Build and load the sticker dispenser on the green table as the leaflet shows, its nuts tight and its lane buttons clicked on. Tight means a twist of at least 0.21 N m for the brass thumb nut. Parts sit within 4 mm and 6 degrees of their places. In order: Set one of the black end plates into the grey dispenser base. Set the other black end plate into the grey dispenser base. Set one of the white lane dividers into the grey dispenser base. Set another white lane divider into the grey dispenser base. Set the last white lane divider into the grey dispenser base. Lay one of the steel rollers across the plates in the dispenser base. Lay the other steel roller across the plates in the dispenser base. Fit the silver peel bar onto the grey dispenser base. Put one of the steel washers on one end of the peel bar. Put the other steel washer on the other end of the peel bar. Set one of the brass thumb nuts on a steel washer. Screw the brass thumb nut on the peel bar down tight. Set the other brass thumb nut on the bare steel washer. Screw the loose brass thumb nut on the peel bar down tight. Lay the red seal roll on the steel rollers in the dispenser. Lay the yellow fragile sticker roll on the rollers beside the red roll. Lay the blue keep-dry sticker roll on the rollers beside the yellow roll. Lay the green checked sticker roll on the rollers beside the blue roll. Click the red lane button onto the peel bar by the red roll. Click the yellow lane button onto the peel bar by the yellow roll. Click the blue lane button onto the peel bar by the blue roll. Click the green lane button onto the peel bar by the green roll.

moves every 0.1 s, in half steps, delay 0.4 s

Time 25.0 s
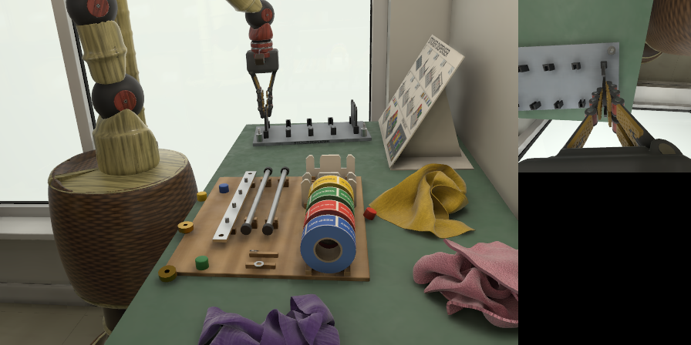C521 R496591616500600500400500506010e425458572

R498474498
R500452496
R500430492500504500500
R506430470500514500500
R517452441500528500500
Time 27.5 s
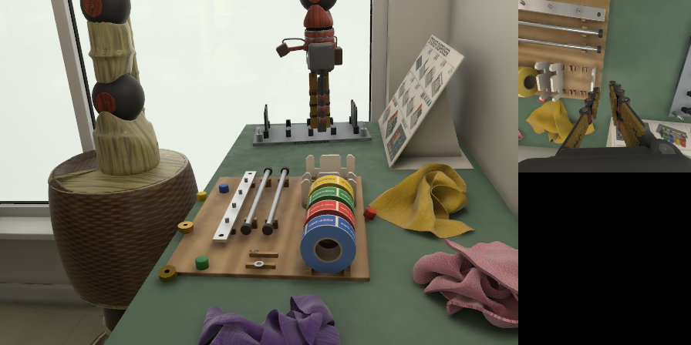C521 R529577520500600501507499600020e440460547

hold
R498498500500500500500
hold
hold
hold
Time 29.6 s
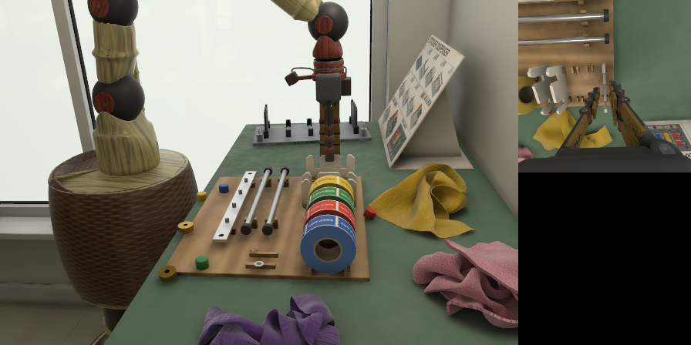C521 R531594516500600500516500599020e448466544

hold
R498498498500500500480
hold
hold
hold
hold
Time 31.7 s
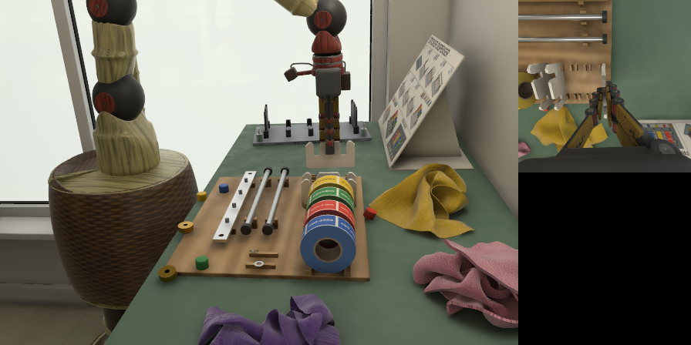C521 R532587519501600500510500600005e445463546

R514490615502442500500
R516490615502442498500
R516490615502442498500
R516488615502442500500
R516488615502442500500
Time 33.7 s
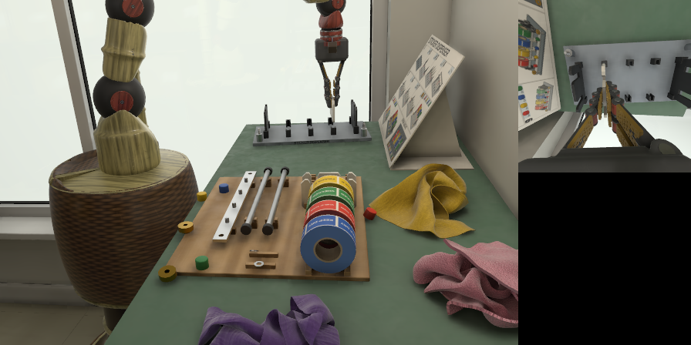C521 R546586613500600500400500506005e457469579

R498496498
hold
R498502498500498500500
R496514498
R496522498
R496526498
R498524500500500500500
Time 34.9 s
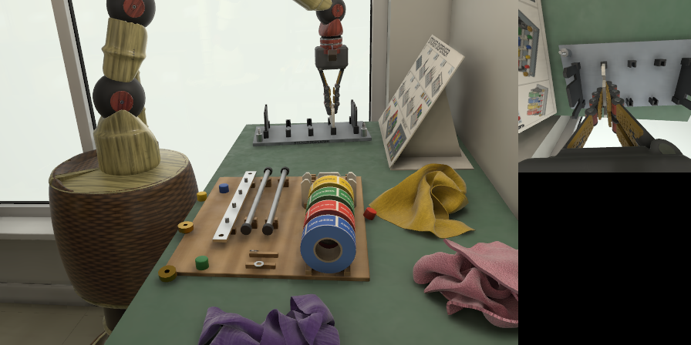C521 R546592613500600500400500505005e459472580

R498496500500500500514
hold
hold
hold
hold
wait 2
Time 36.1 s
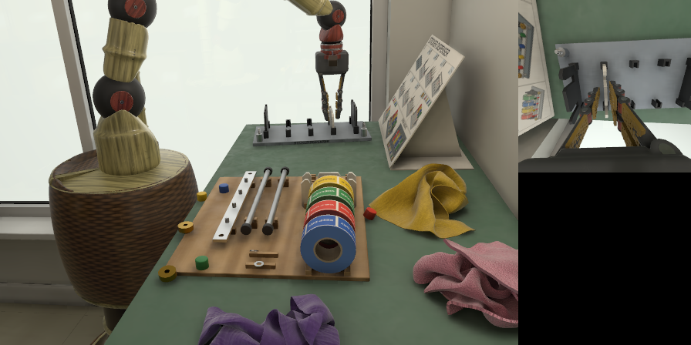C521 R546595614499600500400499505020e460473581

R496416472500510500500
R491428441500522500500
R485456413500532500500
R482478395500540500500
R480494389500544502500
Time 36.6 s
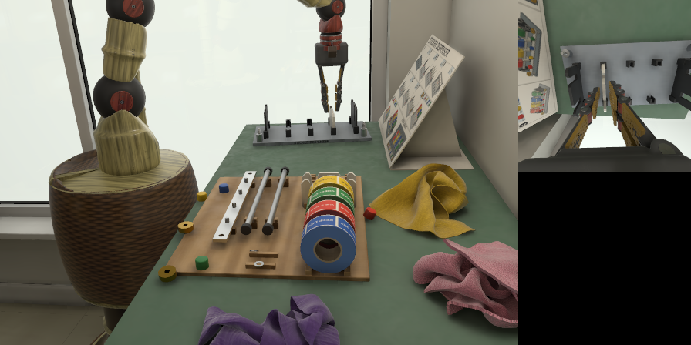C521 R545584612500600500400500506020e455468578

R482498387498544502500
R482498387498544500500
R482496387498544500500
R480496385498544500500
R482496385498544500500
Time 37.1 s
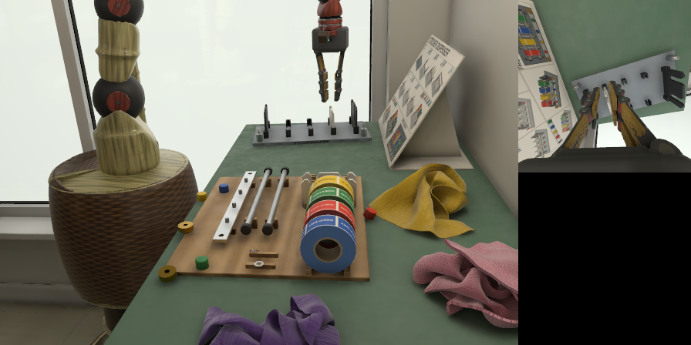C521 R542576591500600501406499534020e448464569

R482498385498544500500
R482496385498544500500
R480498387498544500500
R480498387498544500500
R482498385498542502500
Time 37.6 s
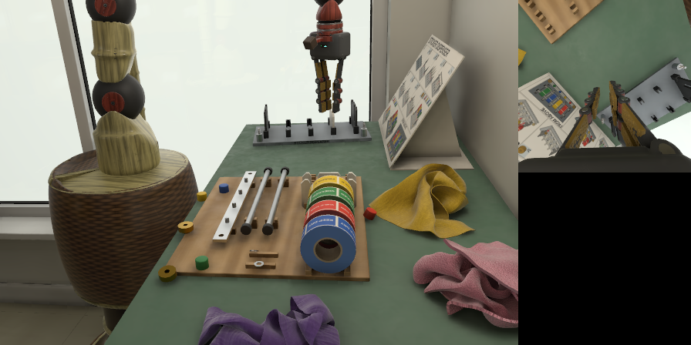C521 R538576559500600501429499571020e442461558

R484496385498542502500
R484496385498544500500
R482498385496544500500
R480498385496544500500
R482496385498544500500
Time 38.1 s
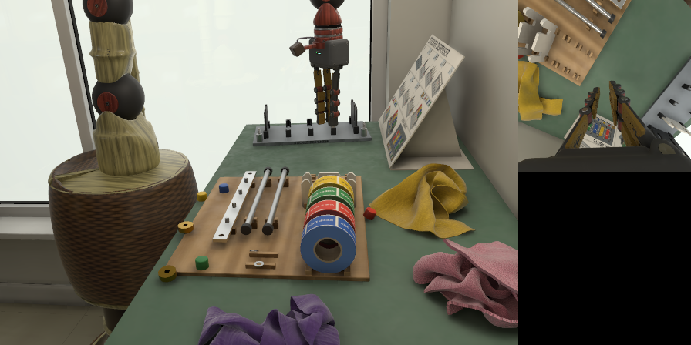C521 R534576532500600501458499591020e441461551

R484502395498540500500
R487514409498534500500
R489524437498524500500
R494528468498514500500
R496522492
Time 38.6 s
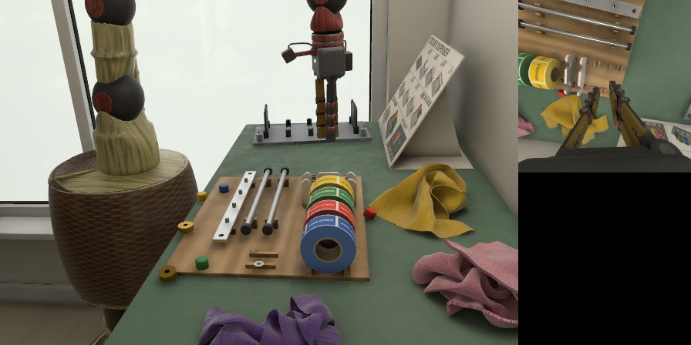C521 R530576503500600501496499600020e442462541

hold
hold
hold
hold
hold
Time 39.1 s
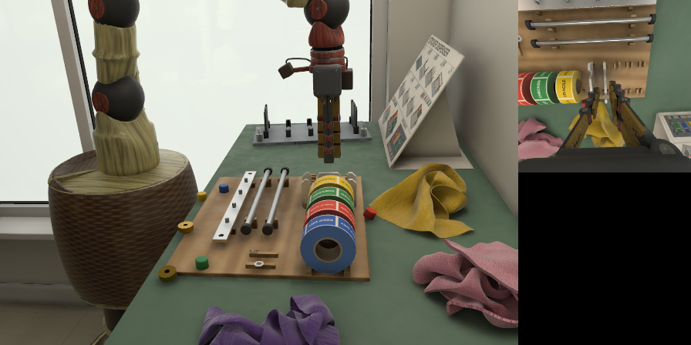C521 R528583488500600501516499599020e445465535

hold
hold
R498498502
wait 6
R498508502
R498522502
R496544502
R498554502
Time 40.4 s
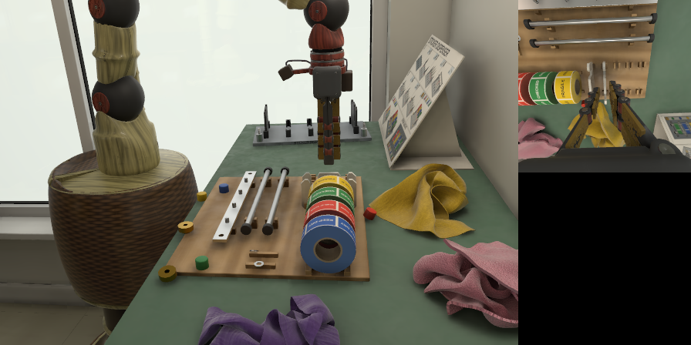C521 R528583489500600500515500599020e445465535

R496550502
R498532502
R496514502
hold
R498496500
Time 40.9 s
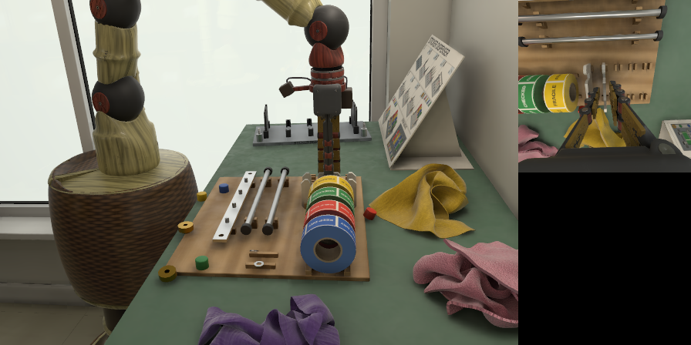C521 R527594489500600500515500599020e449468533

hold
hold
hold
R498496502500500500480
hold
hold
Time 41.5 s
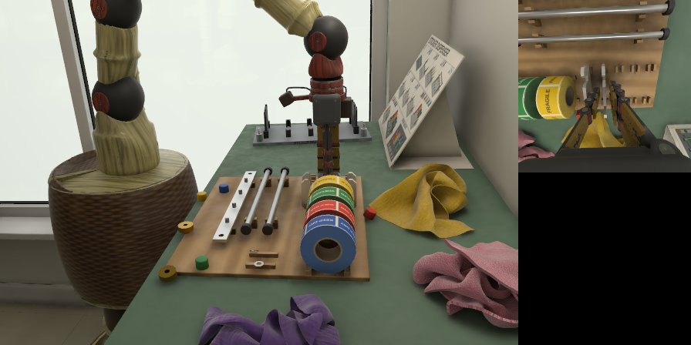C521 R527596489500600500515500599020e450469532

hold
hold
hold
hold
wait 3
R500490500
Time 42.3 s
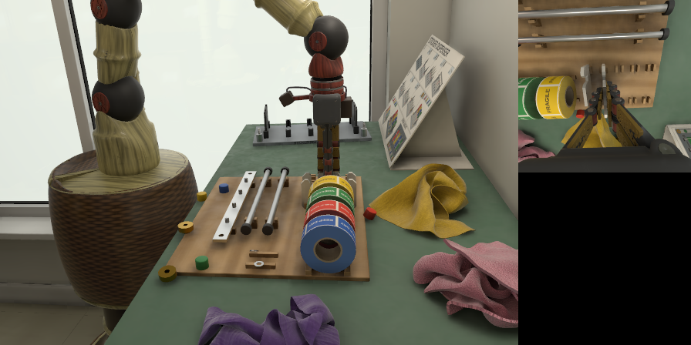C521 R527596489500600500515500599005e450469532

R500478500
R500456506500498500500
R497434518500494500500
R498430542500484500500
R498448574500472500500
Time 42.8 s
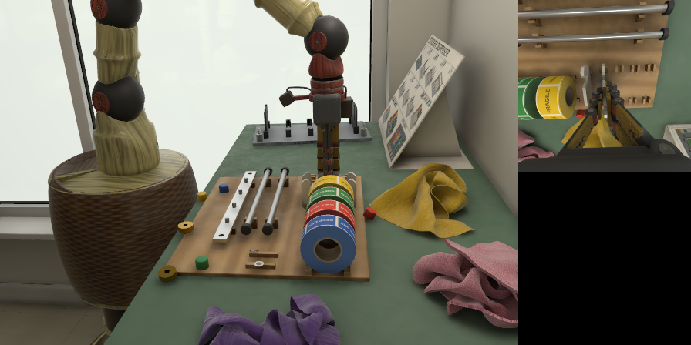C521 R527595489500600500515500599005e449468533

R501470598500464500500
R502486608500460502500
R502494612502458502500
R500498612502456500500
R500498610502456500500
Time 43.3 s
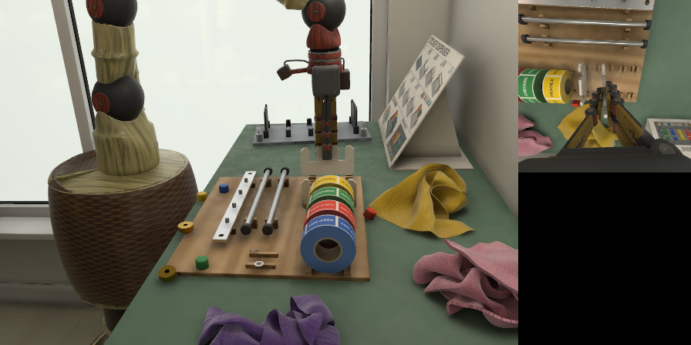C521 R527582497500600500504500600005e443464539

R498496610502458500500
R500496610502458500500
R500498610502456500500
R500498610504456500500
R500498610504458500500
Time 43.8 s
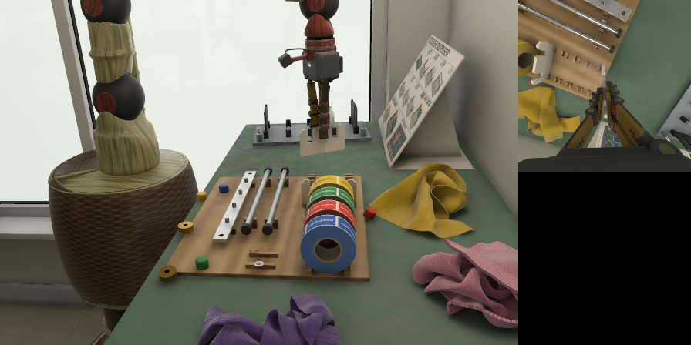C521 R528581529500600499464501593005e438460551

R500496610502458500500
R500496610502456500500
R500496610502456500500
R500496610504458500500
R500496610504458500500
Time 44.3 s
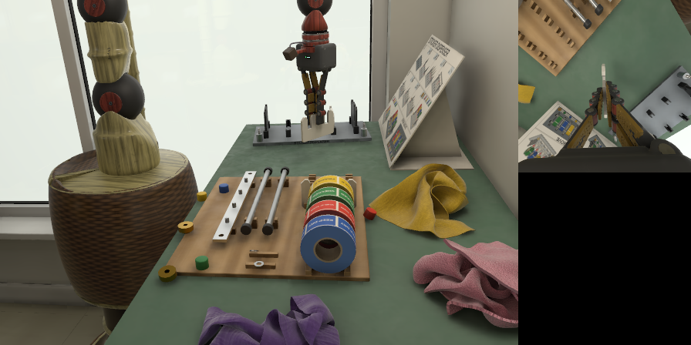C521 R529581558500600499431500573005e437460559

R500496610502456500500
R500498610502456500500
R502496610502458500500
R501504600502462500500
R501512584502466500500
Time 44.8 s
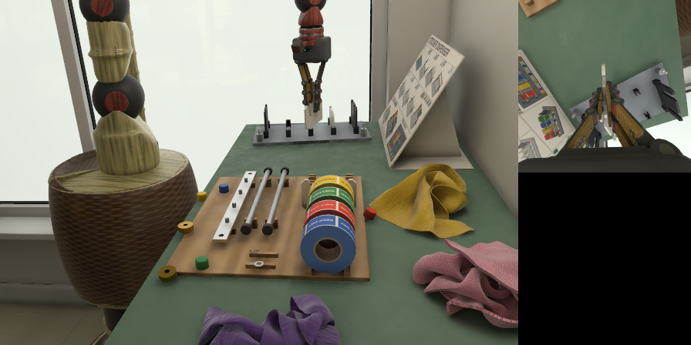C521 R529580587499600499409500541005e439461568

R499524558502476500500
R500526530504488500500
R498522508
R498508498
R498500498
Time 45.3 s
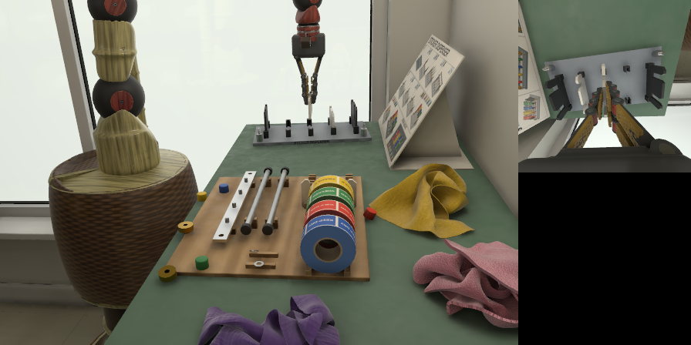C521 R529582612499600499400499508005e444464577

hold
hold
hold
hold
hold
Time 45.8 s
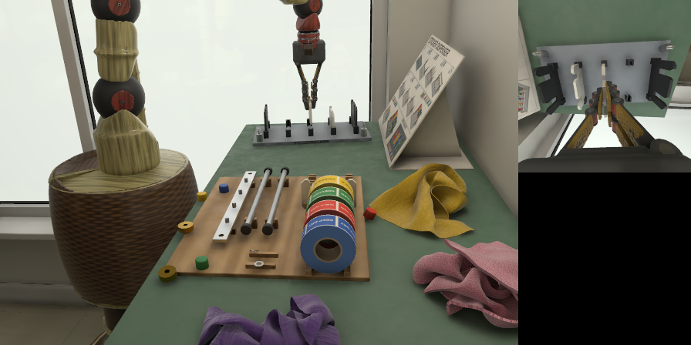C521 R529586615499600500400499506005e446465578

hold
R496496498
R496496496
hold
hold
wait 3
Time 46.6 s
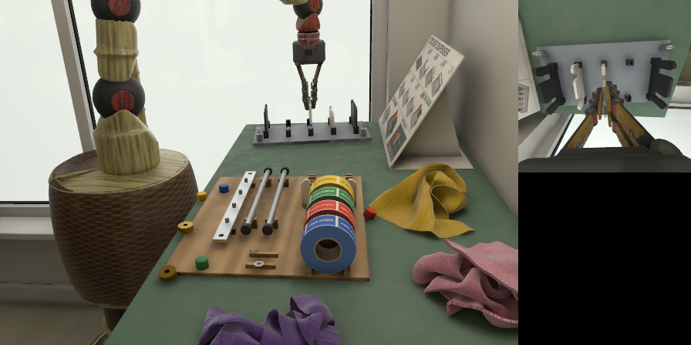C521 R529587614499600500400499506005e446465577

hold
R496506498
R494516498500498498500
R496524498
R498524500
R498524500
R498522498
R498512498
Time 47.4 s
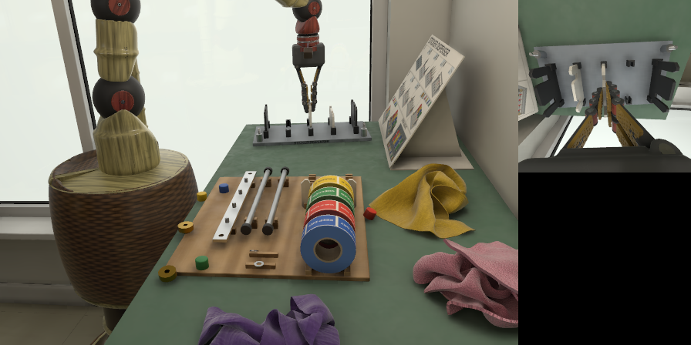C521 R529590614500600500400500505005e447465578

Re518498509
hold
hold
R498498498500500500514
hold
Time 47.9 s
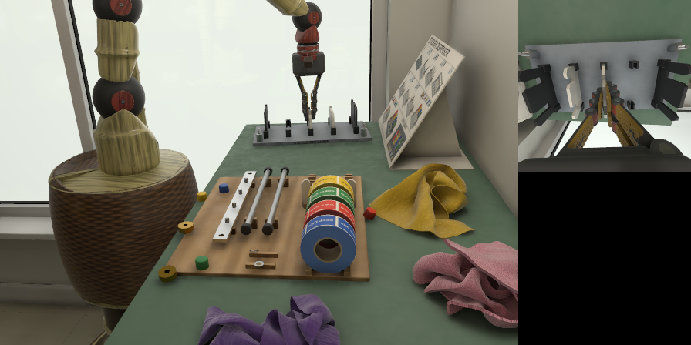C521 R529595614500600500400500505005e449467579

hold
hold
hold
hold
R496494500
R498482500
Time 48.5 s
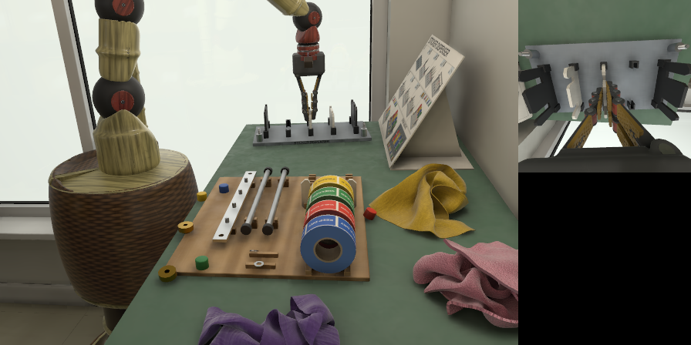C521 R529595614499600500400499505009e449466579

R498466498
R498438494500502500500
R497418486500504500500
R496420462500514500500
R496440432500524500500
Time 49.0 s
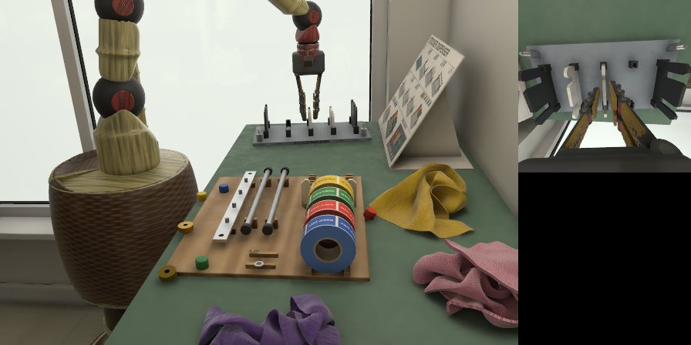C521 R529592614500600500400500505020e448465578

R497466406500532500500
R496486392500538500500
R494498388498540500500
R494496388498540500500
R494496388498540500500
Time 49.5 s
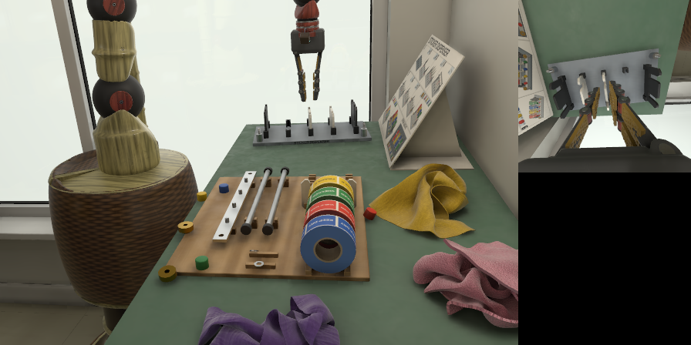C521 R529577604500600500401500517020e441461573

R496496386498542500500
R496498386498542500500
R496498386498540500500
R496496388498540500500
R496496388498540500500
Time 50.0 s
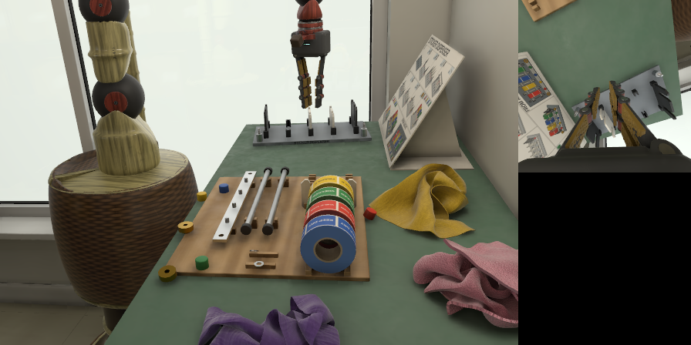C521 R528576576500600501414500551020e435458564

R496496386498540500500
R496496386496540500500
R496496386496540500500
R496496386498540500500
R496498386498540500500
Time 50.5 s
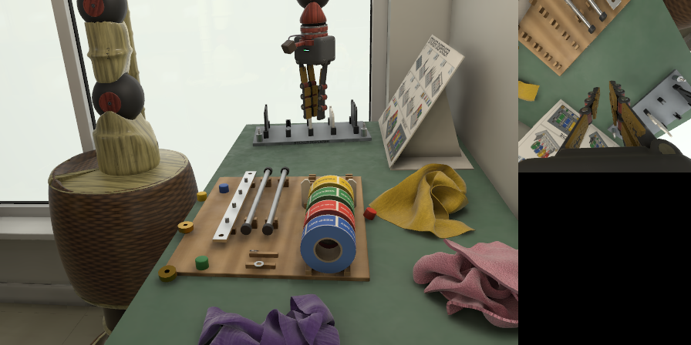C521 R527576543500600501440499580020e435458555

R496496386498542500500
R496498386498542500500
R496496386498540500500
R496498386496540500500
R496498390496540500500
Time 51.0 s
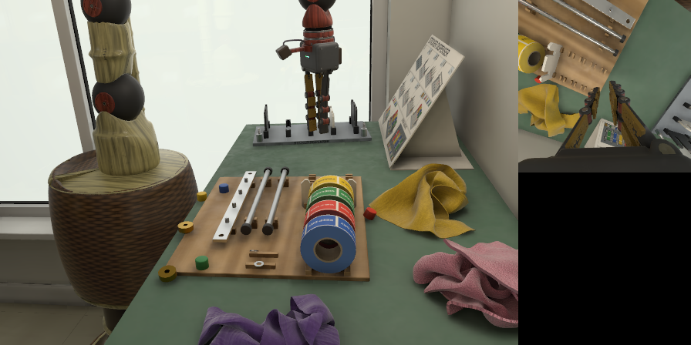C521 R527576514500600501473499596020e438460546

R497508404498534500500
R498518424498526500500
R498526456498516500500
R499526482
R500516498
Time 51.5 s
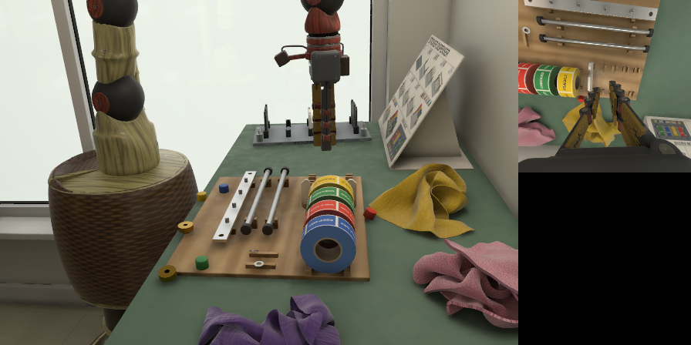C521 R526576488500600500505500600020e442462537

R498504502498500500500
hold
hold
R500498502
hold
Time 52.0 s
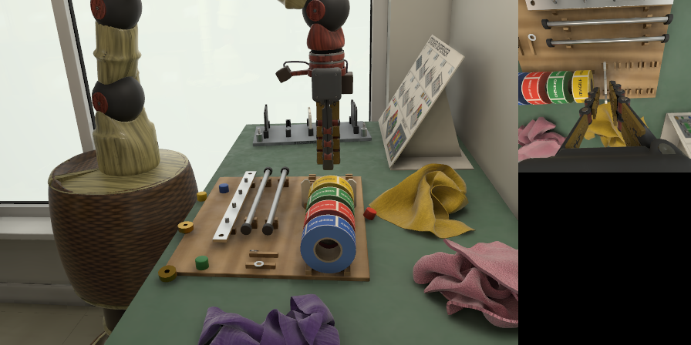C521 R526582479500600500515500599020e446466531

R500498504
R500498504
R500498504
hold
hold
hold
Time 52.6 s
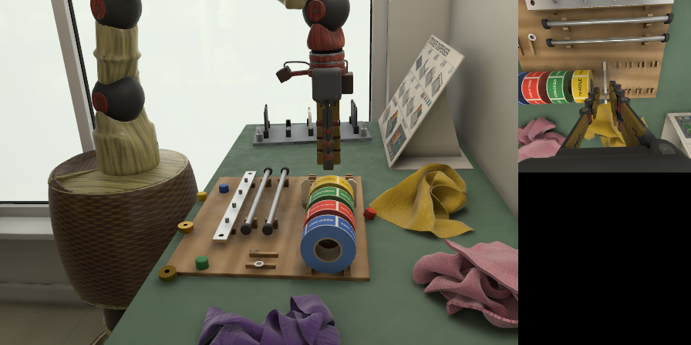C521 R526582480500600500515500599020e446466531

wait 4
R496496502
hold
hold
R498496500
hold
hold
hold
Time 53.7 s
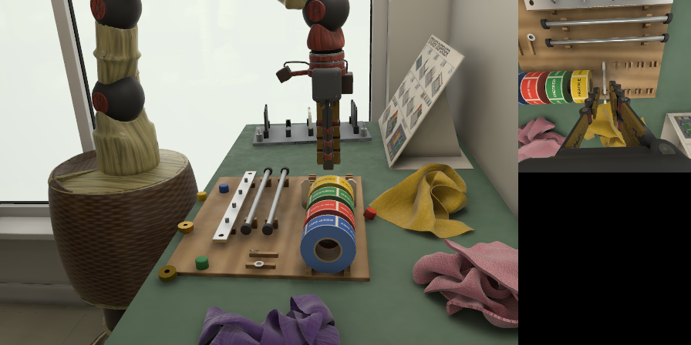C521 R526582480500600500515500599020e446466531

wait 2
R498510502
R498524502
R498546502500502498500
R498556502
R496552502
R498534502
R498516502
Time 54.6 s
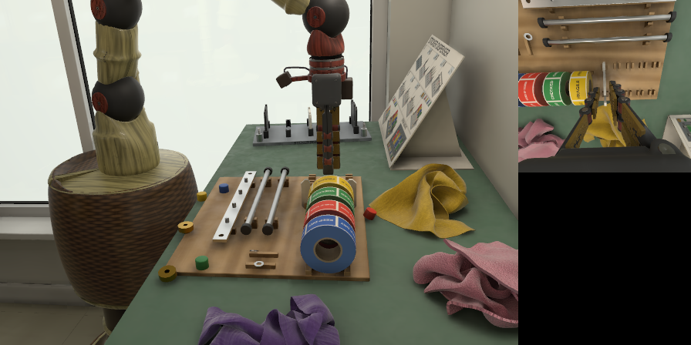C521 R526587480500600500515500599020e448467530

hold
hold
hold
R498496500500500500480
hold
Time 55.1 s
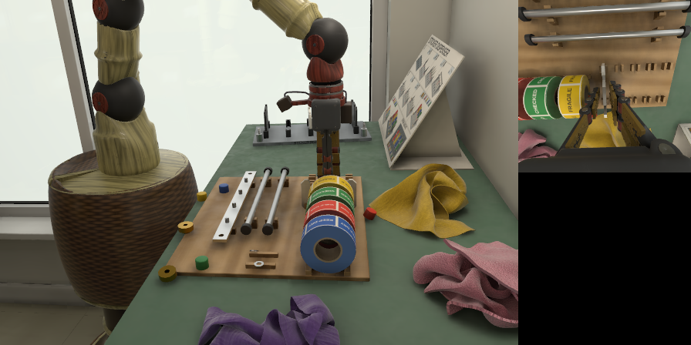C521 R526596480501600500516500599020e450470528

hold
hold
hold
hold
hold
hold
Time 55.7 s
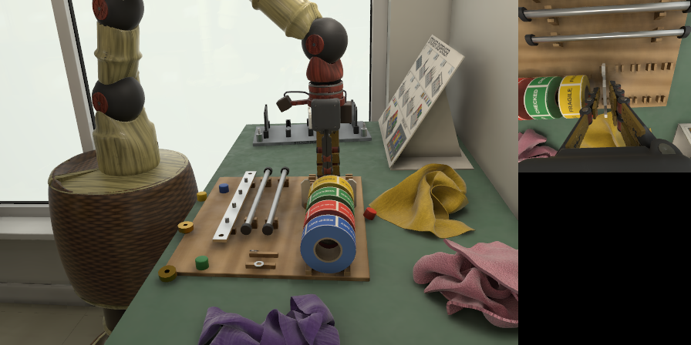C521 R526596480501600500516500599014e450470528

R500494502
R500482502
R498464504
R495440518500494500500
R494426536500488500500
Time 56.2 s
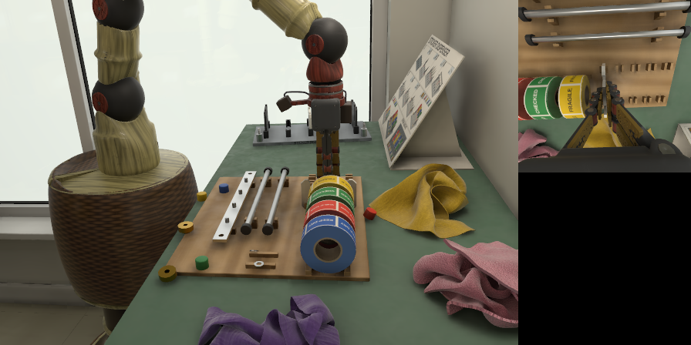C521 R526596480501600500516500599005e450470528

R492438570500476500500
R489464598500466502500
R488486616500460502500
R487494619502458500500
R487498619502458500500
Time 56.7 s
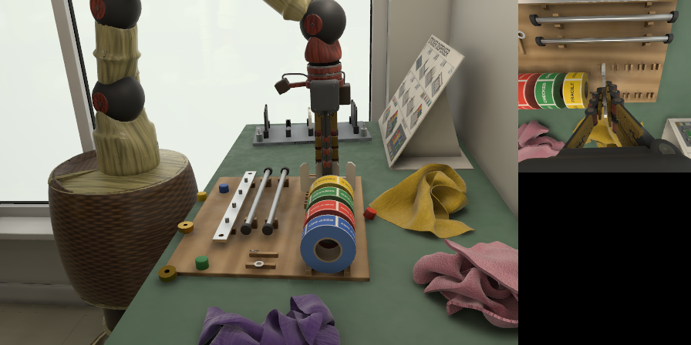C521 R526586483501600500512500599005e446466532

R488498617502458500500
R488498617502458500500
R485498619502456500500
R485496619502456500500
R488496617504458500500
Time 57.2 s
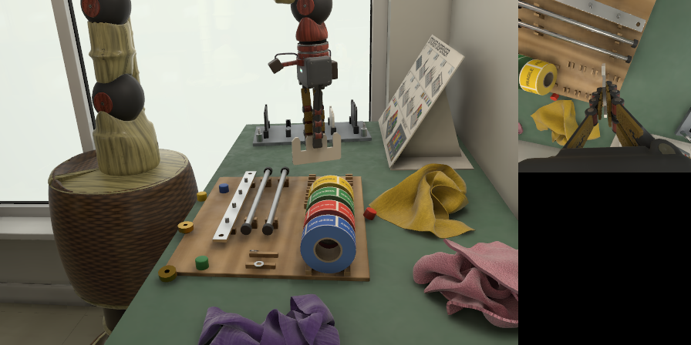C521 R523581511501600499478501598005e437460545

R488498617504458502500
R488498617504458502500
R488498617502458500500
R488496617502458500500
R486496617502456500500
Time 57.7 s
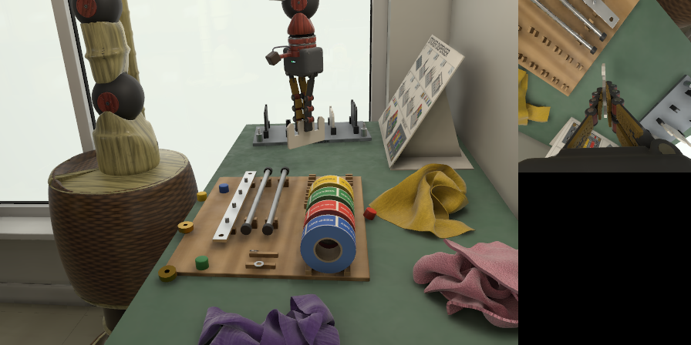C521 R520581545501600499440501580005e429457556

R488498617504456500500
R488498617504458500500
R488498617504458500500
R488496617502458500500
R488498616502458500500
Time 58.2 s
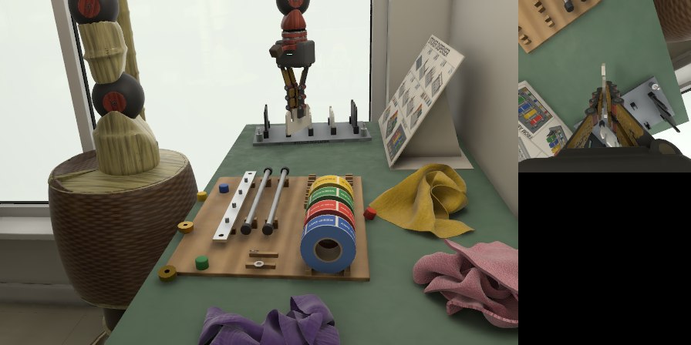C521 R517581576500600499415501552005e428457563

R488506604504462500500
R491516584504470500500
R493526550504482500500
R497530522502492500500
R498520504502496500500
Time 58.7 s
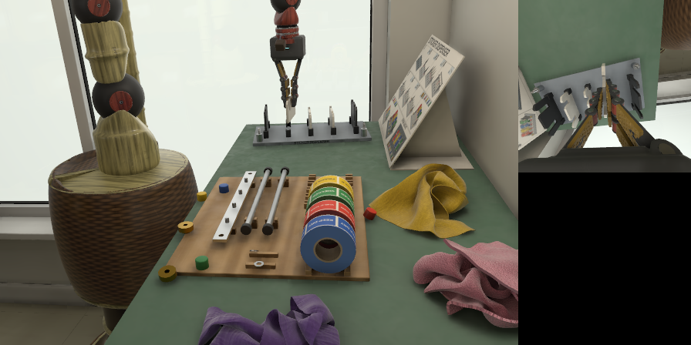C521 R514581606500600499401500517005e431458571

hold
hold
hold
hold
R500498498
